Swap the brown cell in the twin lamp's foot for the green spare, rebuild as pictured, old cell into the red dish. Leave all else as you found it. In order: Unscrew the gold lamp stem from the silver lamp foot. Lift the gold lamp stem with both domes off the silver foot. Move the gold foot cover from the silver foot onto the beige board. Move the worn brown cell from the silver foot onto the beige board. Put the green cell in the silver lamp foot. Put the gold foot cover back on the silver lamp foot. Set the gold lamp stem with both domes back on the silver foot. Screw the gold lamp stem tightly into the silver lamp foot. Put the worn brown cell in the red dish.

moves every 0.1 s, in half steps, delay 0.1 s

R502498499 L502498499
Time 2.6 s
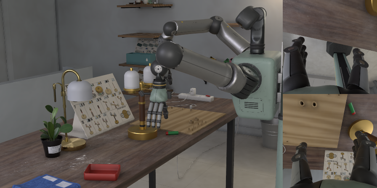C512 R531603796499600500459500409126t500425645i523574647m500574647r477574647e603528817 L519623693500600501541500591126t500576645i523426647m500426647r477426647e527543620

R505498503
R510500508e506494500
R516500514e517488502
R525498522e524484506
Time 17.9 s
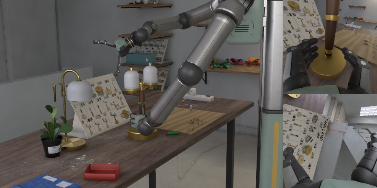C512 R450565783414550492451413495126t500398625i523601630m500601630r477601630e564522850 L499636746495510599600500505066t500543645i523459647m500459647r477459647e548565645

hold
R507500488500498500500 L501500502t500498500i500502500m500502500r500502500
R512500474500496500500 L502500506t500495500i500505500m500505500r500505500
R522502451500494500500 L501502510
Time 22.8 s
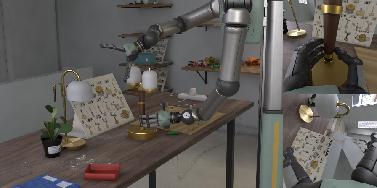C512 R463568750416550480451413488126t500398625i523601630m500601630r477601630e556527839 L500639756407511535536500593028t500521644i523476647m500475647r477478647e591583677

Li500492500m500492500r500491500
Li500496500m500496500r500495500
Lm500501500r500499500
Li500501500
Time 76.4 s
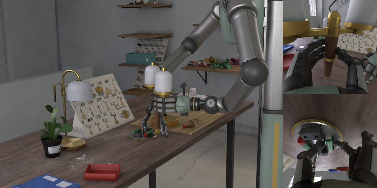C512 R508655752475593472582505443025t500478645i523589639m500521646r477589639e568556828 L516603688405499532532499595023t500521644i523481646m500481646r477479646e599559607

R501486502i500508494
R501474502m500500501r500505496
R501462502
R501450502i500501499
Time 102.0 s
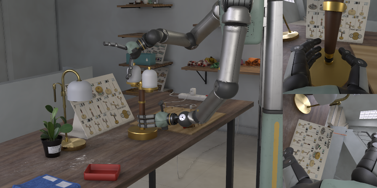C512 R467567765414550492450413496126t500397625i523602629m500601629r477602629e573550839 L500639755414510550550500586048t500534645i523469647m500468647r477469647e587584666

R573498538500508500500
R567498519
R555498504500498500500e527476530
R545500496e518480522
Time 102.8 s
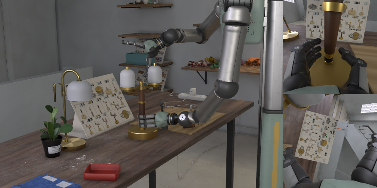C512 R488567775413550497450413498126t500397625i523602629m500601629r477602629e587543853 L500639755414510550550500586048t500534645i523469647m500468647r477469647e587583666

hold
hold
R509500494500498500500
R516500491500496500500
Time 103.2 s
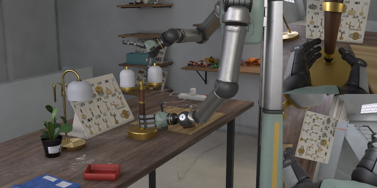C512 R488567775413550496450413498126t500397625i523602629m500601629r477602629e587543853 L500639755414510550550500586048t500534645i523469647m500468647r477469647e587583666

R527498486500494500500
R539498477500492500500
R549498460500488500500
R555500442500482500500
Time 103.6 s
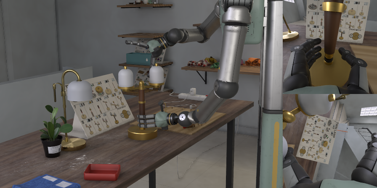C512 R494567772414550493450413496126t500397625i523602629m500601629r477602629e589542854 L500639755414510550550500586048t500534645i523469647m500468647r477469647e587583666

R551500420501474502500e485508490
R543498397501470502500e471518477
R521498385500468500500e458528460
R497498381500468500500e447530448
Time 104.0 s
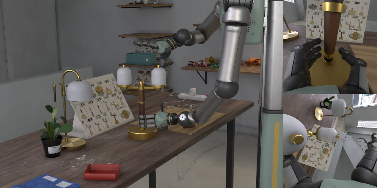C512 R504567755416550477452413487126t500397625i523602629m500601629r477602629e586544852 L500639755414510550550501586048t500534645i523469647m500468647r477469647e587583666

R471502392500472500500e436526439
R448502406498478499500e433520435
R424500434498488499500
R406500459
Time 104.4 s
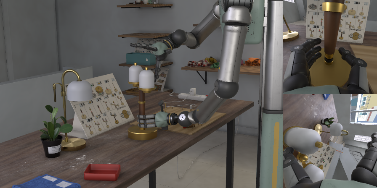C512 R498567732423549461456413477126t500397625i523602629m500601629r477602629e573550839 L500639755414510550550500586048t500534645i523469647m500468647r477469647e587583666

R398498492500504500500
R399498523500512500500e465486476
R408498558500522500500e478482496
R419496584500530500500
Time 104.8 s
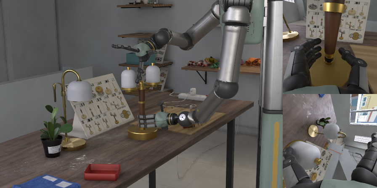C512 R477567729422550462455413478126t500397625i523602629m500601629r477602629e563549829 L500639755414510550550500586048t500534645i523469647m500468647r477469647e587583666

R445498604501534502500
R471498614501534502500
R503498617500532500500e536488548
R528498612500530500500
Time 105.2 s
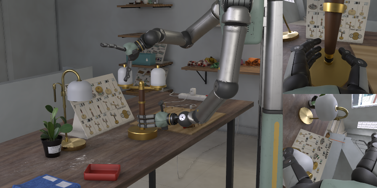C512 R463567750415550482451413490126t500397625i523602629m500601629r477602629e564547834 L500639755414510550550500586048t500534645i523469647m500468647r477469647e587583666

R555496597501524502500
R579498576502516501500
R595498545
R603500513500498500500e555468551
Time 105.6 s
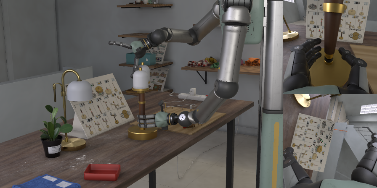C512 R474567772413550497450413499126t500397625i523602629m500601629r477602629e577544847 L500639755414510550550500586048t500534645i523469647m500468647r477469647e587583666

R602500479500488500500e538466541
R598498451500480500500e523476525
R582498422500474500500e501498502
R564498400500470500500e481516482
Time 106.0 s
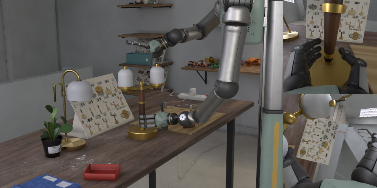C512 R496567770414550490451413495126t500397625i523602629m500601629r477602629e587538856 L500639755414510550550501586048t500534645i523469647m500468647r477469647e587583666

R539500384500466500500e463528464
R515500378500466500500e451530455
R487500383500470500500e439528444
R462500396500474500500e433522437
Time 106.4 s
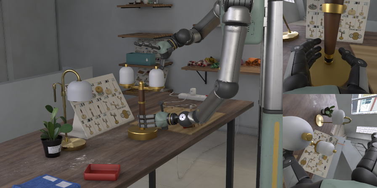C512 R504567746418550470454413483126t500397625i523602629m500601629r477602629e579543849 L500639755414510550550500586048t500534645i523469647m500468647r477469647e587583666

R436500418500482500500e433514437
R418502441499490498500e439506442
R403500472499498498500e450496453
R397498503500508500500e462492467
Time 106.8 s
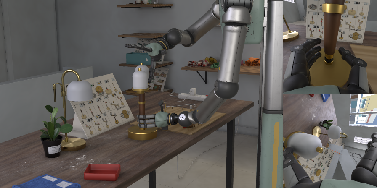C512 R492567728423550459456413477126t500397625i523602629m500601629r477602629e565546836 L500639755414510550550500586048t500534645i523469647m500468647r477469647e587583666

R400498537500518500500e475490484
R410498566500524500500e487488497
R432496593501530502500e504490515
R455496608501534502500e518492528
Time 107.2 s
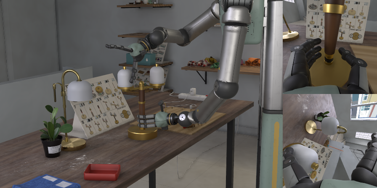C512 R470567734420550468453414482126t500397625i523602629m500601629r477602629e559544831 L500639755414510550550500586048t500534645i523469647m500468647r477469647e587583666

R484498616500534500500e529492540
R511498615501532502500e540490549
R541500607501528502500e554490556
R566498590500522500500e561488558
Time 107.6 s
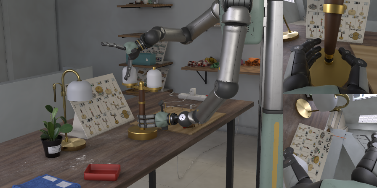C512 R464567759414550489451413494126t500397625i523602629m500601629r477602629e566542840 L500639755414510550550500586048t500534645i523469647m500468647r477469647e587583666

R586498564e565482557
R596498534e562476552
R603498499502494499500e549472543
R603498468502486499500
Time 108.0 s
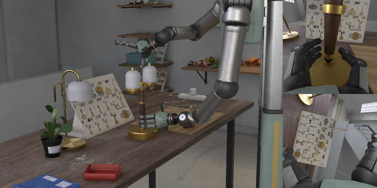C512 R481567775413550497450413499126t500397625i523602629m500601629r477602629e580538853 L500639755414510550550501586048t500534645i523469647m500468647r477469647e587583666

R592498436500478500500
R576500413500472500500
R552500395500468500500e471516477
R531500384501466502500e453522463
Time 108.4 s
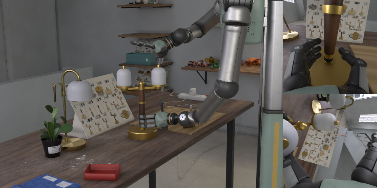C512 R501567763415550484451413491126t500397625i523602629m500601629r477602629e584536856 L500639755414510550550501586048t500534645i523469647m500468647r477469647e587583666

R504498379501466502500e441526452
R478500388500472500500e435524443
R449500404499478498500e431516438
R427500422499484498500e433508437
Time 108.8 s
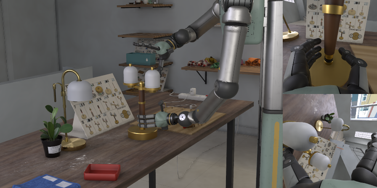C512 R502567738421549465455413479126t500397625i523602629m500601629r477602629e572541846 L500639755414510550550500586048t500534645i523469647m500468647r477469647e587583666

R411500456e447500448
R401500485500502500500e458496462
R398498519498512501500e470490475
R403496549498520501500e482488488
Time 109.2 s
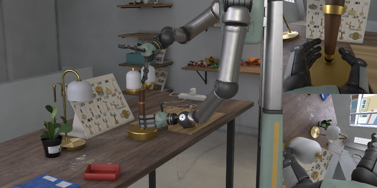C512 R484567727423550460456413476126t500397625i523602629m500601629r477602629e559541834 L500639755414510550550500586048t500534645i523469647m500468647r477469647e587583666

R420498578500528500500e497490505
R437498598501532502500e509492516
R465496609501534502500e521492532
R491498610500532500500e531494537
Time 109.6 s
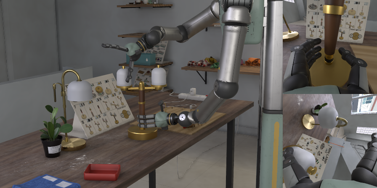C512 R465567742417550475452413486126t500397625i523602629m500601629r477602629e558539834 L500639755414510550550500586048t500534645i523469647m500468647r477469647e587583666

R512498598500526500500e536494540
R526498580501522502500e538494540
R532498556502516501500e531494531
R531498539502510499500
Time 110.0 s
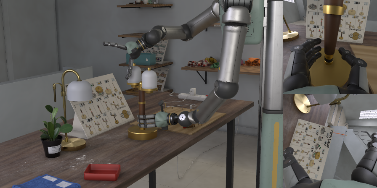C512 R466567764414550492451413496126t500397625i523602629m500601629r477602629e566538843 L500639755414510550550500586048t500534645i523469647m500468647r477469647e587583666

R523500523500506500500
R516500512
hold
hold
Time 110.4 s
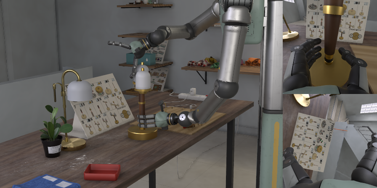C512 R470567771413550496450413499126t500398625i523602629m500601629r477602629e571537847 L500639755414510550550500586048t500534645i523469647m500468647r477469647e587583666

hold
R504498499
hold
Rt500503503m500497502
Rt500511510i500501500m500488509
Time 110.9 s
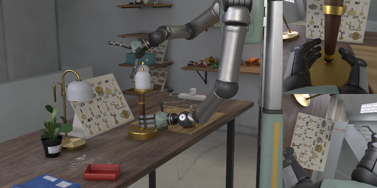C512 R471567771413550497450413499126t500398625i523602629m500601629r477602629e571537848 L500639755414510550550500586048t500534645i523469647m500468647r477469647e587583666

Rt500521516i500500501m500479514
Rt500524517m500476515
Rt500519513i500499501
hold
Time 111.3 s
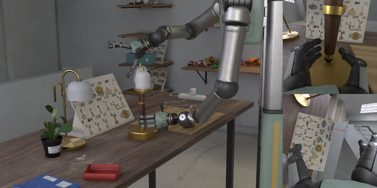C512 R471567771413550497450413499126t500416640i523603629m500581643r477602629e571537848 L500639755414510550550500586048t500534645i523469647m500468647r477469647e587583666

hold
R501498498
R501496498t500504501m500497501 Lt500498500i500502500m500502500r500503500
R500484500t500507500m500494500 Lt500495500i500505500m500505500r500506500
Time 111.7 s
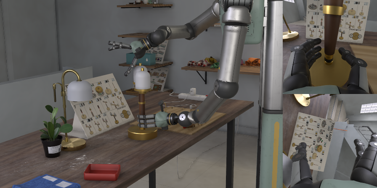C512 R471567771413550497450413499126t500423645i523602629m500575646r477602629e571537848 L500639755414510550550500586048t500534645i523469647m500468647r477469647e587583666

R498466501t500509500m500491500
R496440501502498499500t500510500m500490500e486508485 Lt500495500i500505500m500505500r500506500
R495420505502496499500t500510500m500490500e475506478 Lt500495500i500505500m500505500r500506500
R504422514504496499500t500509500m500489500e474500480 Lt500495500i500505500m500505500r500506500
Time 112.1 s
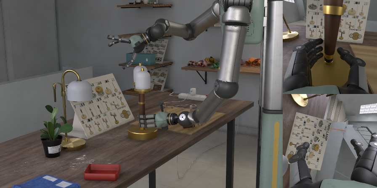C512 R470557772413550496451413498113t500433645i523602629m500564647r477602629e570538846 L500639755414510550550500586038t500529645i523474647m500473646r477475647e587583666

R516442521505494496500t500507500m500489500 Lt500495500i500505500m500505500r500506500
R534478526511492493500t500506500m500489500 Lt500495500i500505500m500505500r500506500
R553512533514490492500t500506500m500489500 Lt500495500i500505500m500505500r500506500
R569540539516488491500t500507500m500489500 Lt500495500i500505500m500505500r500501499
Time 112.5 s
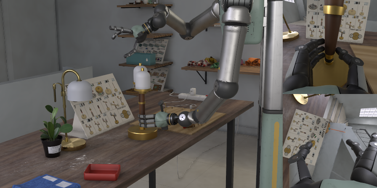C512 R475549777415552494448415490092t500442646i523602629m500552647r477602629e567537845 L499639755414510550550500586028t500524645i523479647m500479647r477481647e587583666

R578560543518488491500t500507499m500489500 Lt500493498i500504499m500503499r500505498
R580566543520486490500t500508499m500488500 Lt500479491i500510496m500510496r500512495
R581566540520486490500t500509500m500488500 Lt500468483i500518493m500517493r500519493
R581566540520486490500t500509500m500488500 Lt500465480i500520491m500520492r500521491
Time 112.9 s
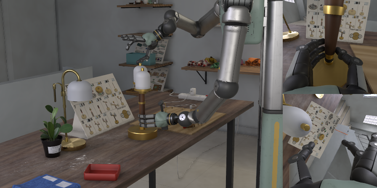C512 R491562787419559494445421473072t500449645i523602629m500539647r477602629e584535856 L499639755414510550550501587025t500522645i523480647m500480646r477482647e587583666

R581566538520486490500t500509500m500488500 Lt500466481i500520492m500520492r500522491
R582570536520484490500t500509500m500488500 L503498497500504500500t500467482m500521492
R581570532520482490500t500509500m500494500 L503498497502508499500i500521492
R582572527522480490500t500510500m500494500 L501496498502520499500
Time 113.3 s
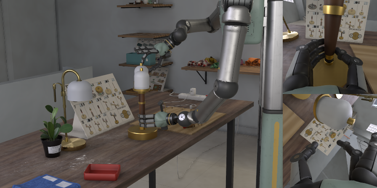C512 R508578796425565495443431455049t500458645i523602629m500525647r477602629e605529865 L499639755415511551552501586023t500520644i523481647m500480646r477483646e587583665

R581572524524478489500t500511500m500497500 L501496496502530499500
R580572520524476489500t500512500 L501498496502536501500e447482444
R579574518524476487500t500512500 L498496494502540501500
R578576514524474487500t500509498i500498501m500486496r500498502 L498496494502542499500
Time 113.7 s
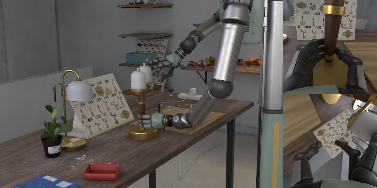C512 R526594801431573495447445435034t500470645i523602629m500521647r477602629e619520869 L499639755428510569569500572023t500520644i523481647m500480646r477483646e579581656

R578578506525472487500t500501500i500501500m500500499r500501500 L498496494502542499500
R578578496525468485500t500502500m500502500 L498496494502542499500
R575578486527466484500t500502501 L496498495502542499500
R572580474526464482500 L497498497502544499500
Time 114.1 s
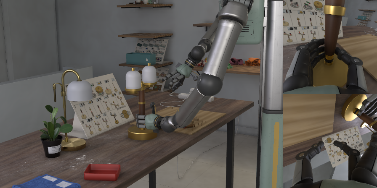C512 R542612802441580495459465416027t500475645i523603629m500519646r477603629e624520869 L499639755453511588588500547023t500520644i523481647m500480646r477483646e567576647

R565580464526462482500t500502500e495556481 L497498497502542499500
R557576449526458481500e489566474 L497498497502540499500
R548570439524458481500 L497498497500538500500t500475488i500515494m500516494r500516494
R543566428524456481500 L497496497500528500500t500491497i500505499m500506499r500506499
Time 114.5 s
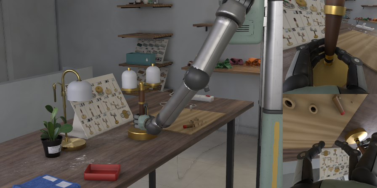C512 R555629794453588496483487402026t500477645i523603629m500521646r477603629e624532864 L498639755481510598598500519023t500520644i523481647m500480646r477483646e555570649

R532558427520460482500 L499496496502516499500t500500499i500499500m500499500r500499500
R524542442515470486500 Lt500500499
R515524463510482491500 Lt500499499i500499500m500499500r500499500
R509512481505492496500 Lt500499500i500499500m500499500r500499500
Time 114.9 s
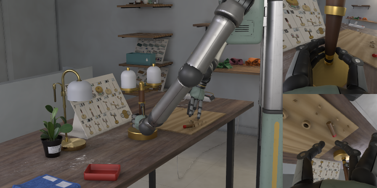C512 R562641781465594498509501400026t500477645i523603629m500521646r477603629e620548856 L498639754491510599600500509028t500524644i523480647m500478646r477481646e549567653

Lt500501500i500497500m500497500r500497500
Lt500506500i500491500m500493500r500491500
Lt500512500i500489500m500490500r500487500
Lt500514500i500489499m500490500r500487500
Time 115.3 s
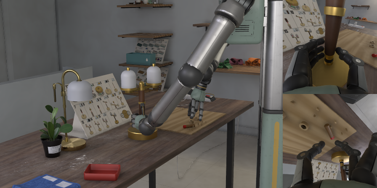C512 R562642779466594498511502401026t500477645i523603629m500521646r477603629e619550854 L498639754491510599600500509034t500526644i523475647m500474647r477476646e549567654

Lt500509501i500493500
Lt500504501r500496500
Li500498500
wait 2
L502500499
R502500499
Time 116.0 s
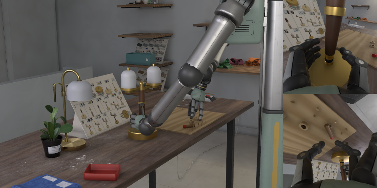C512 R562642779466594498510502401026t500477645i523603629m500521646r477603629e619550854 L498639754491510599600500509053t500536645i523466647m500466647r477466647e549567654

hold
L502498499
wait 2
R502504499500496500500 L504498491
R502510499500490500500 L504496478
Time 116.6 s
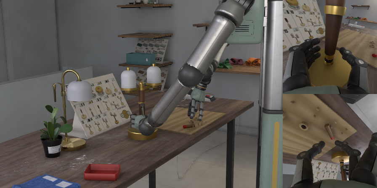C512 R562642780466594498510502401026t500477645i523603629m500521646r477603629e619550854 L498639755491510599600500509053t500536645i523466647m500466647r477466647e549568654

R502516499500482500500 L504494460
R502524499499476498500 L506492445
R499528498498474499500 L511488433500498500500
R499530498498476501500 L515486425
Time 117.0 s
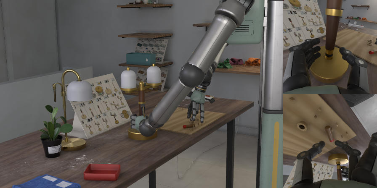C512 R562646780467594494523502403026t500477645i523603629m500521646r477603629e618549854 L499638747491510599600500509053t500536645i523466647m500466647r477466647e550566647

R502530499500482500500 L521480418498494501500e517474417
R502528499500490500500 L529474415498490499500
R502526499500494500500 L537470407495486497500
R502522499 L541466406496486499500
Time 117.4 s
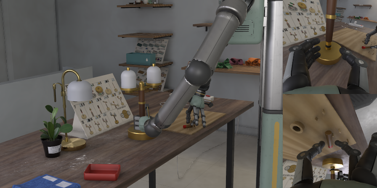C512 R562653780468594489536501407026t500477645i523603629m500521646r477603629e617550854 L503634730486512598599500514053t500536645i523466647m500466647r477466647e555561628

R502514499 L544464401496484499500
R502508499 L544464401496484499500e547446415
L545466405496484499500e544442426
L542466404496484499500
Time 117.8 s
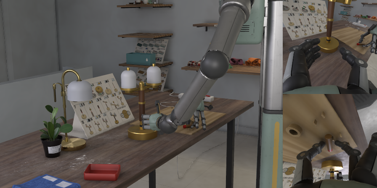C512 R562656779468594489537502407026t500477645i523603629m500521646r477603629e617552853 L512627708475517595597499526053t500536645i523466647m500466647r477466647e566550607

L541464406496484499500
Rm500501501 L543464406496484499500
L545466405496484499500
L543466406496484499500
